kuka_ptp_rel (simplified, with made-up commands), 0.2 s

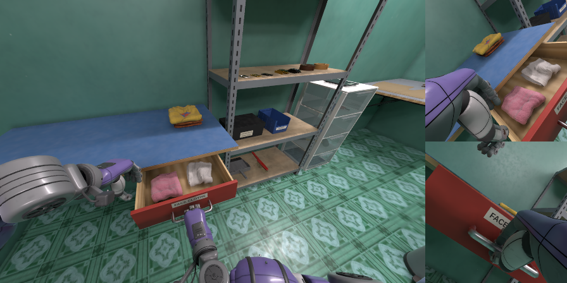R joints 45 27 -66 112 -55 -66 84, 472 -25 680, 64 3 -77, 77 3 64, 0, tips 14 46 122, 20 52 124, 4 48 123, -12 52 120. L joints 96 55 -65 129 43 -71 52, 517 120 853, 14 -5 -99, -93 33 -14, 37, tips 15 -21 124, 21 -73 125, 4 -73 125, -13 -74 122. Torso joints 304. Base. Head -17 36. Camera 202 -26 1201, 78 -24 -58, -30 -95 0

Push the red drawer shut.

R: PTP_REL {A1 1.63, A2 -0.78, A3 1.07, A4 -1.86, A5 2.12, A6 1.47, A7 -0.68}
R: SET_ring({ring_x 0.0, ring_y -1.4, ring_z -0.4})
L: GRIP(37.4)
